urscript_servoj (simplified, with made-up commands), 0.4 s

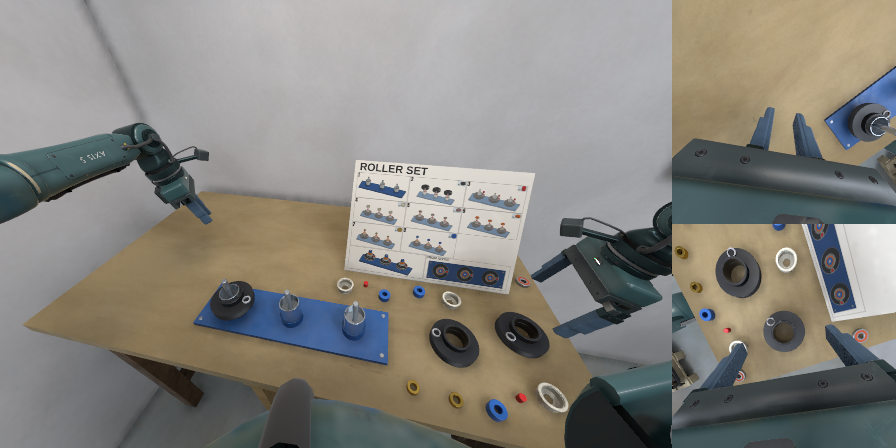R joints 129 114 -118 119 -86 95 -51, 290 -448 124, 13 24 -96, 88 -48 0, 110. L joints 98 28 -107 44 -62 78 -59, 644 251 147, 9 -26 -96, -94 -33 0, 28. Torso joints 332. Base. Camera 114 -14 493, 78 -12 -61, -16 -99 0
right: servoj([2.2503, 1.9852, -2.0557, 2.0847, -1.5064, 1.6527, -0.8918])
right: rq_move(0)
left: servoj([1.7142, 0.4930, -1.8707, 0.7631, -1.0767, 1.3562, -1.0274])
left: rq_move(191)
set_torso([0.332])
set_base([0.000, 0.000, 0.0000])

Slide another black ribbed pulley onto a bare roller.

right: servoj([2.2023, 2.0236, -2.2127, 2.0580, -1.6088, 1.4739, -0.9403])
left: servoj([1.7150, 0.4928, -1.8707, 0.7628, -1.0768, 1.3575, -1.0272])
set_torso([0.331])
set_base([0.000, 0.000, -0.0001])
